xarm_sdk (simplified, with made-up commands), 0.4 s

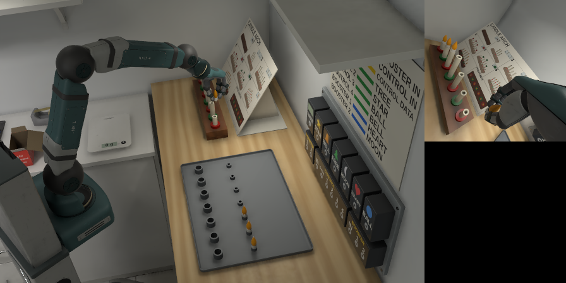R 637 -33 194, 0 0 -100, 100 -8 0, 10, tips 15 32 124, 24 57 126, 6 57 125. Base. Camera -260 -1078 1131, 49 59 -64, 73 -68 -7
arm.set_servo_cartesian([637.2, -33.3, 193.6, -179.9, 0.2, 85.5])
arm.set_gripper_position(88)
arm.move_thumb(14.9, 31.8, 124.4)
arm.move_index(23.6, 56.6, 125.5)
arm.move_middle(6.4, 56.8, 124.7)
base.move(0.0, 0.0, 0.0)

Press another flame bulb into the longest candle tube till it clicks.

arm.set_servo_cartesian([691.2, 54.9, 214.8, -179.9, -0.1, 93.5])
arm.set_gripper_position(60)
arm.move_thumb(15.9, 33.2, 123.4)
arm.move_index(23.2, 54.6, 124.9)
arm.move_middle(6.4, 56.6, 124.6)
base.move(-0.1, -0.1, 0.0)
